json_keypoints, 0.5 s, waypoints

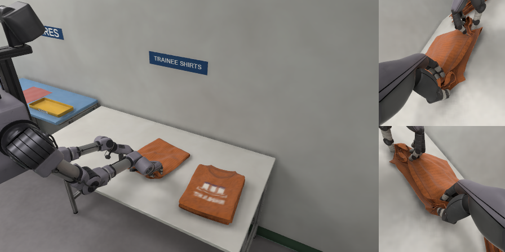R 618 -100 819, 16 0 -99, 85 50 14, 3, tips 16 45 121, 22 62 125, 5 62 125, -12 57 122, -30 57 109. L 604 106 818, 18 0 -98, -85 51 -16, 35, tips 15 -25 124, 23 -73 125, 5 -77 125, -13 -70 121, -33 -70 110. Base. Camera -159 -996 1900, 65 54 -53, 64 -77 2
{"right": {"points": [598.6, -99.6, 937.5, 608.3, -105.4, 817.5, 627.5, -94.0, 820.6], "thumb": [16.1, 44.6, 121.0], "index": [21.8, 62.4, 125.0], "middle": [5.0, 61.8, 125.1], "ring": [-11.7, 57.3, 121.8], "little": [-30.2, 57.5, 109.4]}, "left": {"points": [581.9, 105.9, 936.4, 580.7, 120.2, 814.1, 627.3, 92.2, 822.8], "thumb": [15.4, -24.9, 123.9], "index": [22.8, -73.1, 125.5], "middle": [5.0, -76.7, 125.4], "ring": [-12.8, -70.0, 121.4], "little": [-32.9, -70.3, 109.6]}, "base": [0.0, 0.0, 0.000]}

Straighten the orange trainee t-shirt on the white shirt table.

{"right": {"points": [596.2, -100.1, 933.1, 605.6, -105.6, 813.1, 622.7, -95.5, 815.7], "thumb": [18.2, 62.7, 111.4], "index": [20.9, 45.7, 119.1], "middle": [5.0, 53.0, 121.6], "ring": [-11.7, 56.2, 122.1], "little": [-30.8, 58.2, 109.4]}, "left": {"points": [581.6, 103.4, 934.0, 590.8, 112.9, 813.3, 621.1, 94.7, 819.5], "thumb": [16.2, -40.7, 120.0], "index": [22.0, -61.4, 123.4], "middle": [5.0, -68.5, 124.1], "ring": [-12.9, -65.6, 121.4], "little": [-32.1, -66.9, 109.6]}, "base": [0.0, -0.1, 0.000]}
